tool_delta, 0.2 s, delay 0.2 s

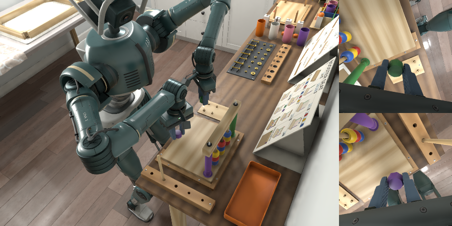R -26 759 634, -1 100 1, -82 0 -57, 29. L 81 757 806, 0 100 1, -34 -1 94, 29. Base. Camera 943, -5 72 70, 100 7 0

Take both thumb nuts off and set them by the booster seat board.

R496502599500500500489 L504503600500500530489 B500500500
